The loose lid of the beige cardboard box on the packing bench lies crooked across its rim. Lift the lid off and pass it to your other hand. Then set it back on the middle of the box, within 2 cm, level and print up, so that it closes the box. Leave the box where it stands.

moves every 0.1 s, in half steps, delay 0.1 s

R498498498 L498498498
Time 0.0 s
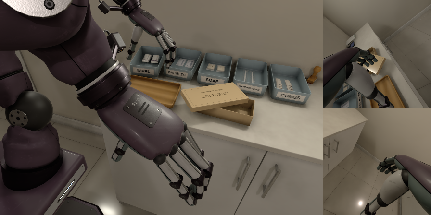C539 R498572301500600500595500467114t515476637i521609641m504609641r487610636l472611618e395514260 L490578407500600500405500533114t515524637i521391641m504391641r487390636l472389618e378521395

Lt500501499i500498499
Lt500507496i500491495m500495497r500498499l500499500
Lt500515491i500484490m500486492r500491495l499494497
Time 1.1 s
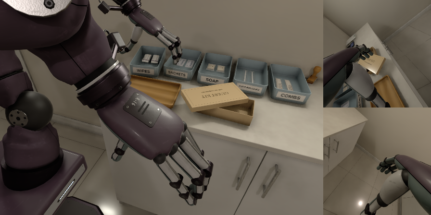C539 R498572301500600500595500467114t515477638i521608641m504609641r487609636l472610619e395514260 L490578407500600500405500533114t515548620i521367624m504366623r487366619l469368602e378521395

R507516529504488485500t500517502i500488500m500488500r500488500l500485501 L520496497504482497500
R510526549506482475500t500514500i500488500m500488500r500488500l500488500 L534494495506472497500
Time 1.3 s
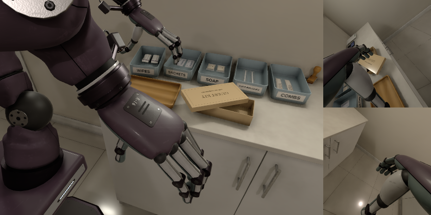C539 R498573303501600501595499469098t515486639i521598641m504599641r487599636l473601621e394514260 L491578407500600500405500530114t515548620i521367624m504366623r487366619l469369602e379520394

R516534564509476468500t500512500i500488500m500488500r500488500l500490499 L543492493505462495500
R517540572511472464500t500510500i500488500m500488500r500488500l500489500 L551492492505456495500
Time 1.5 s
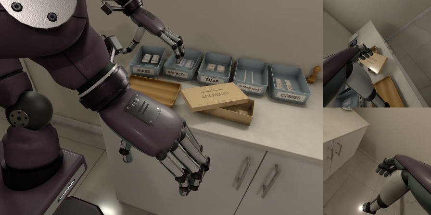C539 R500575307508600502596493474080t515496640i521591641m504592641r487592636l473592621e394514259 L494578407501600502403500523114t515548620i521367624m504366623r487366619l469369602e381519391

R520542576512468462500t500504500i500495500m500494500r500495500l500495500 L554492494507454495500
R518542578514468459500t500504500i500495500m500495500r500495500l500495500 L554492494507454495500
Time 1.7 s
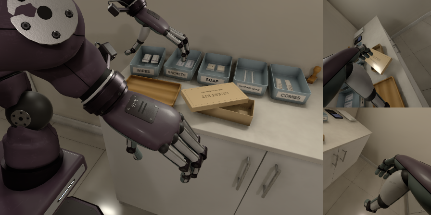C539 R502578313517598506597484481068t515501640i521584641m504584641r488585636l473586621e393514260 L498577407502600503401501510114t515548620i521367624m504366623r487366619l469369602e383517387

R518542578514468459500i500496500m500496500r500496500l500498500 L553492492508454497500
R518544576516468459500t500502500 L551490492507454495500
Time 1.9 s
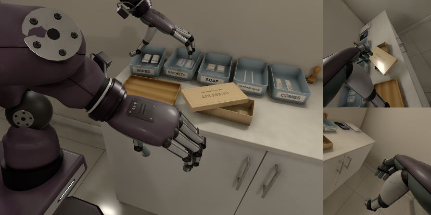C539 R504582319527595512596474489064t515503640i521582641m504582641r488583636l473584621e394514261 L502577406502600505400502497114t515548620i521367624m504366623r487366619l469369602e387515383

R517542568515470463500t500503500e509496545 L547492493507458495500
R513536559514472470500t500512500i500493499m500496499e508496553 L542492494505464495500
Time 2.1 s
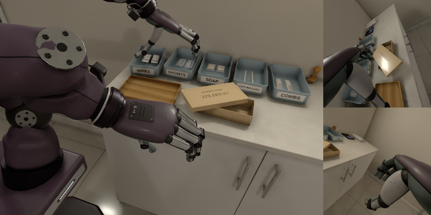C539 R506585326537591518593463496061t515504640i521580641m504580641r488580636l473583621e395513264 L506576406502600507401503485114t515548620i521367624m504366623r487366619l469369602e391514379

R510530549510476476500t500503500i500497500m500498500e510498553 L536494495505470495500
R509528545510478476500t500497500i500501500m500501500e518502540 L534494495503472495500
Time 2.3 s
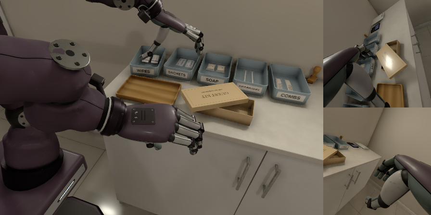C539 R508588331542587524590456501052t515510640i521576640m504578640r488580636l473583621e395513268 L510576406502600509403504475114t515548620i521367624m504366623r487366619l469369602e394513376

R511528545510480476500e536508521 L532494495505472495500
R513526547512478474500e553514502 L532494495506472497500
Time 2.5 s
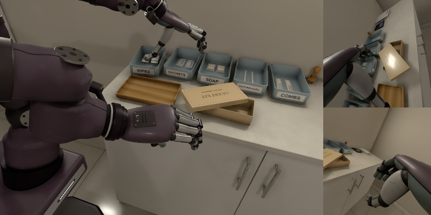C539 R509590334546584529587451505056t515507640i521577641m504579640r488580636l473583621e397513271 L513575406502599510406505468114t515548620i521367624m504366623r487366619l469369602e396512375

R518524552514476472500e567520490 L534494495506470497500
R519528558515472467500 L540494494506466497500
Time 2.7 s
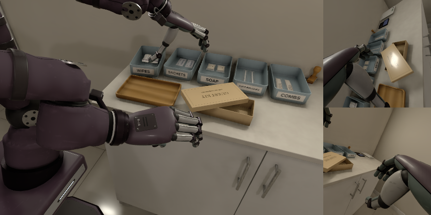C539 R510593338549580534583445509060t515505640i521579641m504580640r488580636l473583621e402515270 L515575405502599512408507460114t515548620i521367624m504366623r487366619l469369602e399512373

R520532566517468465500 L544492495505462495500
R519536568519466463500 L546492495505460495500
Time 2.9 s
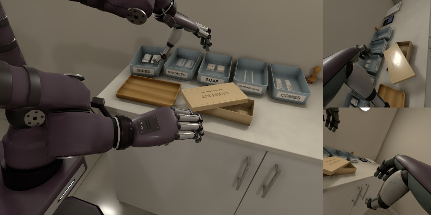C539 R512595343553575540578438513060t515504640i521579641m504580640r488580636l473583621e409517270 L519575405501599513413508452114t515548620i521367624m504366623r487366619l469369602e403511372

R519538570519464463500 L546492495506460497500
R519538568519462463500 L545492493508460497500
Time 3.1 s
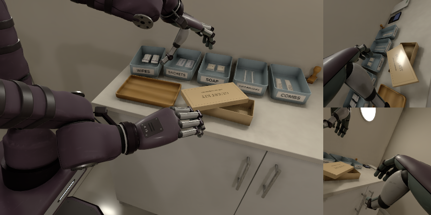C539 R514597349556568548570430517060t515504640i521579641m504580640r488580636l473583621e417521270 L522574405501599515419509443114t515548620i521367624m504366623r487366619l469369602e408511373

R520538566519462465500 L545492493508460497500
R522538563519462465500 L545492493507462495500
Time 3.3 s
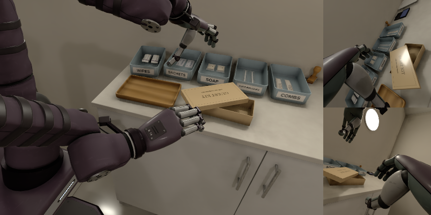C539 R516600355556560557561423521060t515504640i521579641m504580640r488580636l473583621e426526271 L526574405499599517425511434114t515548620i521367624m504366623r487366619l469369602e414512376

R524538561519464465500 L545492493505462495500
R523538559519464463500 L544490495505462495500
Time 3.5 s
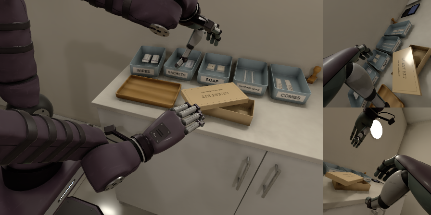C539 R518603360555552565551417523060t515504640i521579641m504580640r488580636l473583621e434532271 L530573404499598518433513427114t515548620i521367624m504366623r487366619l469369602e419513382

R523540559517464463500 L542488498505462495500
R525540559517464463500 L542488498505462495500
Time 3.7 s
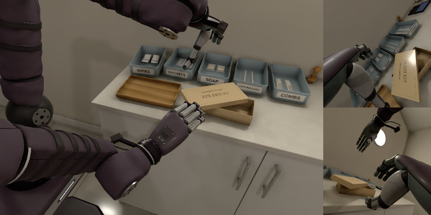C539 R519605366553543573541412523060t515504640i521579641m504580640r488580636l473583621e442540272 L534573404498598520441514420114t515548620i521367624m504366623r487366619l469369602e427517392

R525538557515464465500 L542490496505464495500
R524538553515464467500 L542494494506464497500
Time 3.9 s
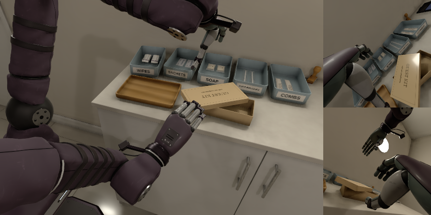C539 R521608371549535580530407523060t515504640i521579641m504580640r488580636l473583621e449548274 L537572404497598521450516415114t515548620i521367624m504366623r487366619l469369602e436524402

R521532547514468470500 L535496493506470499500
R516526536510474476500 L527498494504476499500
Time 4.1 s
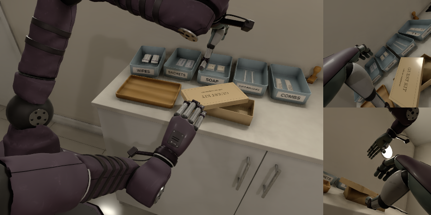C539 R523611376544528586519404522060t515504640i521579641m504580640r488580636l473583621e454557276 L541571404496598521459518410114t515548620i521367624m504366623r487366619l469369602e445529405

R508516525507482483500 L517498495502484500500e548524495
hold
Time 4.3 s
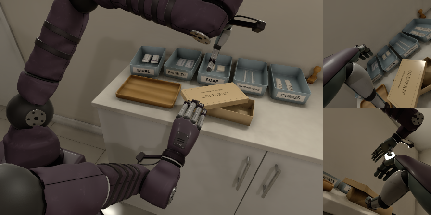C539 R524613379539523589511403520060t515504640i521579641m504580640r488580636l473583621e456562278 L543571404495597522465519408114t515548620i521367624m504366623r487366619l469369602e449532405

hold
hold
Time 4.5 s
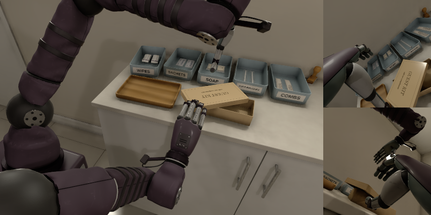C539 R525613380537521591508402519060t515504640i521579641m504580640r488580636l473583621e457564279 L544571404494597522468519407114t515548620i521367624m504366623r487366619l469369602e450532404

hold
hold
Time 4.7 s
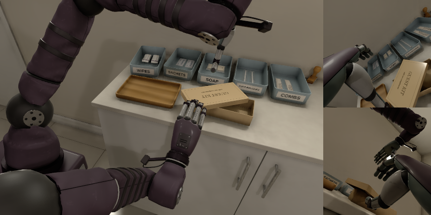C539 R525613381537521591508402519060t515504640i521579641m504580640r488580636l473583621e457564279 L544571404494597522468519407114t515548620i521367624m504366623r487366619l469369602e450532404

hold
L495496497
R496496499 L493496497
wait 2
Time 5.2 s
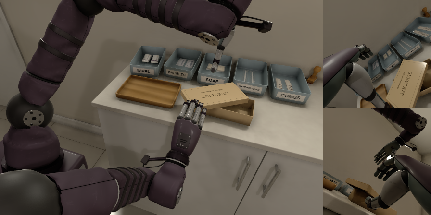C539 R525613381537521591508402519060t515504640i521579641m504580640r488580636l473583621e457564279 L544571404494597522468519407114t515548620i521367624m504366623r487366619l469369602e450531404

hold
L498496498
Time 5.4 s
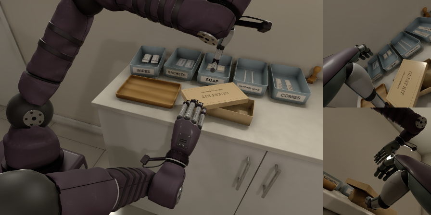C539 R524613381537521591508402519060t515504640i521579641m504580640r488580636l473583621e457564279 L543571403494597522468519407114t515548620i521367624m504366623r487366619l469369602e450531404

hold
R498498500t500505500i500495500m500495500r500495500l500496500
R499502506l500495500
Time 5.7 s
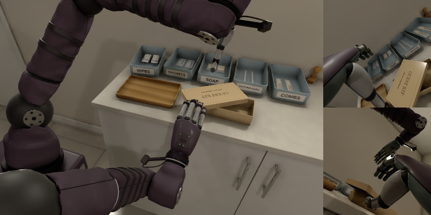C539 R524613381537521591508402519059t515505640i521578641m504579640r488579636l473582621e457564279 L543571403494597522468519407114t515548620i521367624m504366623r487366619l469369602e450531404

R502506516t500505500i500495500m500495500r500495500l500495500
R509510531504500497500i500495500m500495500r500495500l500495500
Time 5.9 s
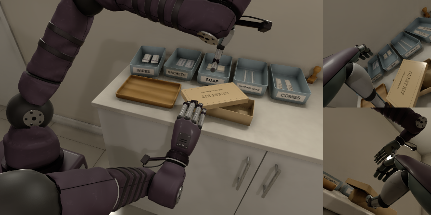C539 R525613381537521591508402519051t515509640i521574641m504575640r488575636l473578621e457564279 L543571403494597522468519407114t515548620i521367624m504366623r487366619l469369602e450531404

R515510546506500497500i500495500m500495500r500495500l500495500
R522506561508500497500t500501500i500495500m500495500r500495500l500495500
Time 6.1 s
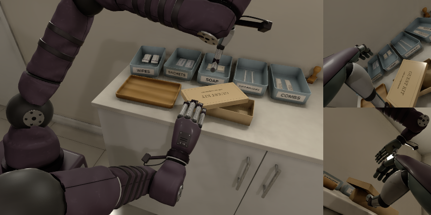C539 R526614385537519591507402518046t515510640i521571641m504572640r488572636l473575621e458567282 L543571403494597522468519407114t515548620i521367624m504366623r487366619l469369602e450531404

R525502569510500497500t500502500i500495500m500495500r500495500l500495500
R527498571509502495500t500503500i500495500m500495500r500495500l500495500
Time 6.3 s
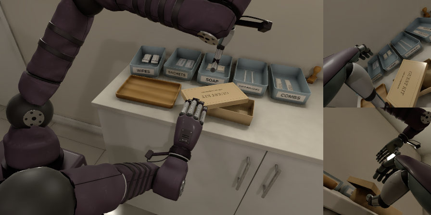C539 R528615390537517591506401516043t515511640i521568641m504569640r488569636l473572621e459571285 L544571403494597522468519407114t515548620i521367624m504366623r487366619l469369602e450531404

R524496563511502494500t500504500i500495500m500495500r500495500l500495500
R517496546511502494500t500505500i500495500m500495500r500495500l500495500
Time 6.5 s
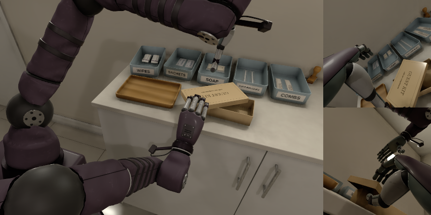C539 R530615396537514592505401513038t515513640i521565641m504566640r488566636l473569621e460576290 L544571403494597522468519407114t515548620i521367624m504366623r487366619l469369602e450531404

R508496527512500496500t500505500i500495500m500495500r500495500l500495500
R503494510514500496500t500505500i500495500m500495500r500495500l500495500
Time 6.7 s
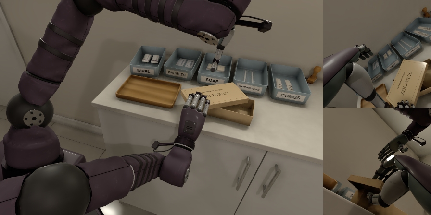C539 R531614399538510592504401510031t516516640i521562641m504563640r488563636l473566621e460579293 L544571403494597522468519407114t515548620i521367624m504366623r487366619l469369602e450531404

R500494502513500494500t499505500i500495500m500495500r500495500l500495500
R498494498513500494500t499505500i500495500m500495500r500495500l500495500
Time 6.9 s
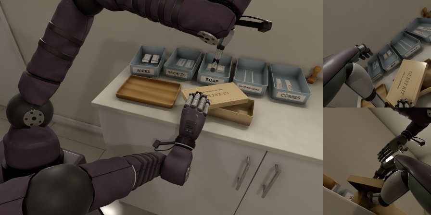C539 R532614399538507592503400506025t515519640i521559641m504560640r488560636l473563621e461581293 L543571403494597522468519407114t515548620i521367624m504366623r487366619l469369602e450531404

R498496498513500494500t500505500i500495500m500495500r500495500l500495500
R496494499512500496500t500506500i500495500m500495500r500495500l500495500
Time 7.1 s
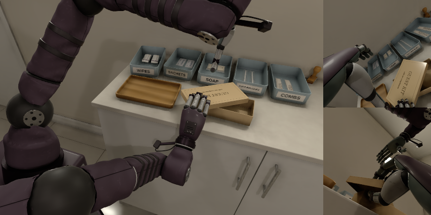C539 R532613399538503593501400503019t515522640i521555641m504556640r488557636l473560621e461583294 L543571403494597522468519407114t515548620i521367624m504366623r487366619l469369602e450531404

R498496498510502497500t500506500i500495500m500495500r500495500l500495500
Rt500506500i500495500m500495500r500495500l500495500
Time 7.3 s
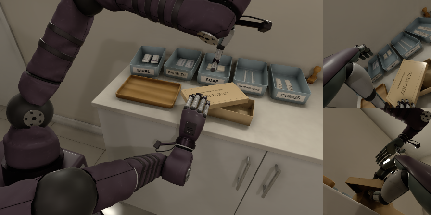C539 R532613399538500593500400500012t515525640i521552641m504553641r488553636l473556621e461585294 L544571403494597522468519407114t515548620i521367624m504366623r487366619l469369602e450531404

Rt500506500i500495500m500495500r500495500l500495500
R498496498t500506500i500495500m500495500r500495500l500495500
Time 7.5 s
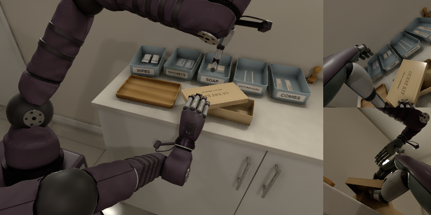C539 R532613399538499592500400499006t515529640i521549641m504550641r488550636l473553621e461586295 L543571403494597522468519407114t515548620i521367624m504366623r487366619l469369602e450531404

Rt500506500i500496500m500495500r500496500l500496500
Rt500502499i500498499m500499499r500494500l500494500
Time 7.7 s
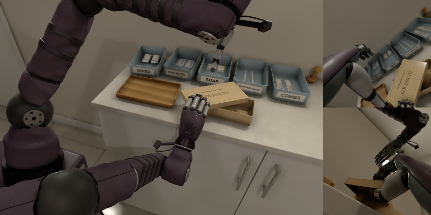C539 R532613399539498592499400498002t515532640i521548641m504548641r487548637l473550621e461586295 L543571403494597522468519407114t515548620i521367624m504366623r487366619l469369602e450531404

Rt501507497i499496497m500498498r500498499
Rt501511496i499493496m500497497r501496498
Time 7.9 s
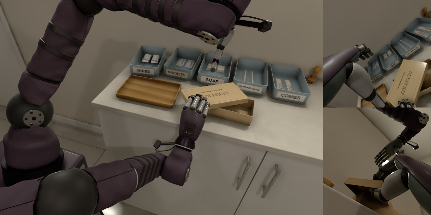C539 R532613399539498592499400498001t515532639i521548641m504548640r487547637l473547621e461586295 L543571403494597522468519407114t515548620i521367624m504366623r487366619l469369602e450531404

Rt501513496i499492496r501496498
R498496500502498498500r501496498 Le499496492
R498492498505498493500m500496499 L496498501502498500500
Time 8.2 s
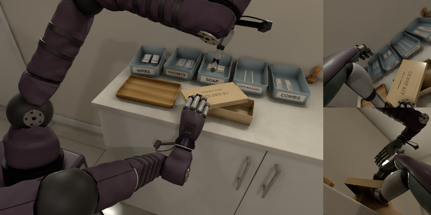C539 R532613399539498592499400498000t515534639i521547640m504548640r487547637l473546621e461586295 L544571403494597522468519407114t515548620i521367624m504366623r487366619l469369602e450531404

R498484500508498489500 L496498501502496500500e500494488
R498472500515500481500m500497499 L496500503502494500500
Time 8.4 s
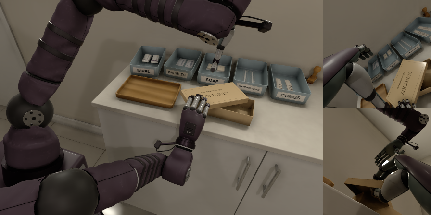C539 R532612399538496592497400497000t515534639i521547640m504547640r487547636l473546621e461587295 L543571404494597522468519407114t515548620i521367624m504366623r487366619l469369602e450531403

R496460501519502477500 L498500502500494500500
R492450501522504472500 L498502502500492500500
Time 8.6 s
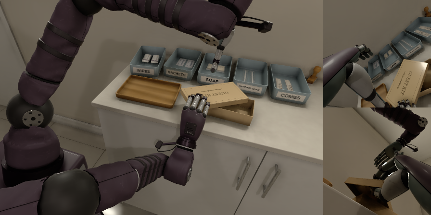C539 R532610399537491592493401493000t515534639i521547640m504546640r488545636l473546621e461590297 L543571404494597523469520407114t515548620i521367624m504366623r487366619l469369602e450531402

R485440506520510475500 L499504504500492500500e511502492
R476430514515520479500 L499504504502490500500e512502488
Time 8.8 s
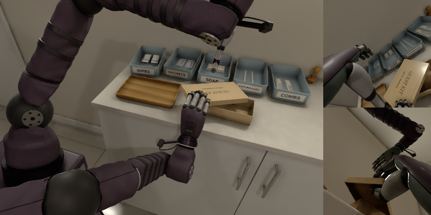C539 R531606400538483591485402488000t516534639i521547640m504546640r488545635l473546621e461591299 L544572404493597523471520406114t515548620i521367624m504366623r487366619l469369602e451531402

R467420519510530486500 L499502504502490500500
R459414523505540493500 L499502504502488500500e514502488
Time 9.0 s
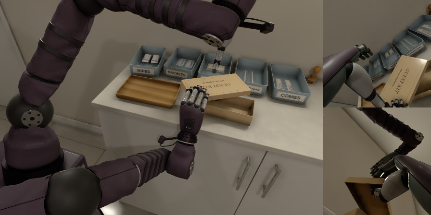C539 R530600401541477588479403484000t516534639i521547640m504546640r488545635l473546621e460588299 L544572405493597523474520406114t515548620i521367624m504366623r487366619l469369602e451531401

R455412525502542498500 L499504504502488500500
R455414525500544500500 L499504504502490500500
